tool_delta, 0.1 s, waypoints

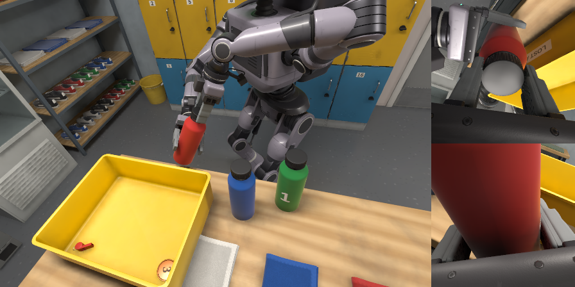R -152 537 526, 0 16 -99, -90 -43 -7, 74. L -92 416 551, -44 90 -4, 16 3 -99, 48. Camera 645, -8 71 70, 99 11 0

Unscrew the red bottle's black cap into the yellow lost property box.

R500501501496501500490 L500501500499500452490
